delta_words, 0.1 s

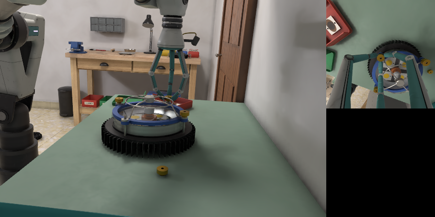R 25 193 798, 0 100 0, -15 0 -99, 23, tips 0 -18 198, 16 9 199, -15 9 199. Base. Camera 294, 1 28 96, 100 -4 0

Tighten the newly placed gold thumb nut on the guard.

R up 2 ccw 3 open 1t500500500i500500500m500500500 B500500500
